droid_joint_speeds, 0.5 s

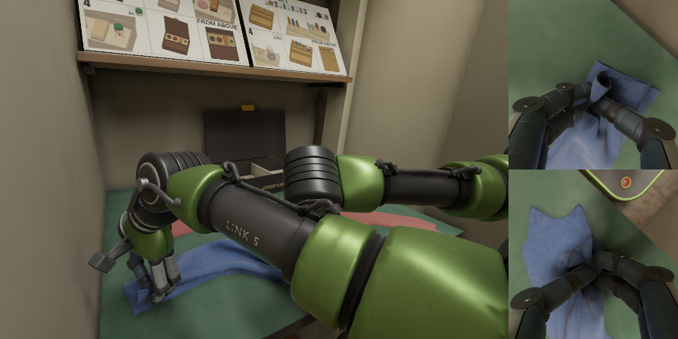R joints -61 10 81 -41 -102 -78, 350 119 22, 2 -2 -100, -71 71 -3, 0, tips 0 -5 141, 12 7 144, -12 7 144. L joints 21 -11 104 -8 -52 -168, 437 369 22, 2 1 -100, 87 50 3, 0, tips 0 5 141, 12 -7 144, -12 -7 144. Torso joints 694. Base. Camera 76 388 355, 82 -48 -31, -49 -87 4

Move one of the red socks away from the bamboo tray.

[0.00, 0.00, 0.02, 0.00, -0.01, -0.01, 0.64, 0.000, -0.052, 0.012, 0.000, 0.044, 0.007, 0.000, 0.045, 0.008, 0.00, 0.00, 0.02, 0.00, -0.02, 0.00, 0.64, 0.000, 0.050, 0.011, 0.000, -0.045, 0.006, 0.000, -0.044, 0.006, 0.000, 0.000, 0.000, 0.000]
